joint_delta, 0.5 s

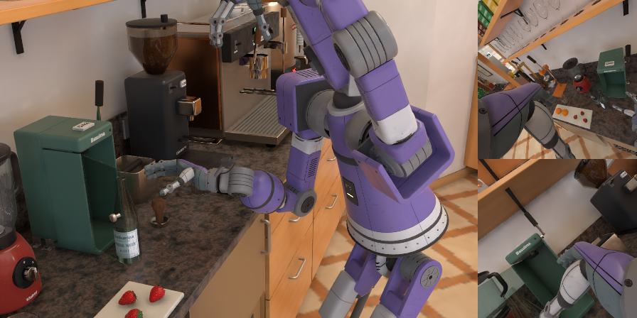R joints 18 12 -17 133 121 63 -54, 494 -233 187, 99 6 -13, 9 -97 23, 94, tips 15 -7 124, 21 101 125, 4 102 125, -12 102 122. L joints 166 18 -73 76 103 -115 64, 354 26 587, 0 0 -100, -100 0 0, 96, tips 15 12 123, 21 -106 124, 4 -106 125, -13 -107 122. Torso joints 471. Camera 828 1098 793, -37 -85 -38, -91 40 -3

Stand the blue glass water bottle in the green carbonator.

R508519485501652539519501t500500500m500500500r500500500 L501500500499500499499500
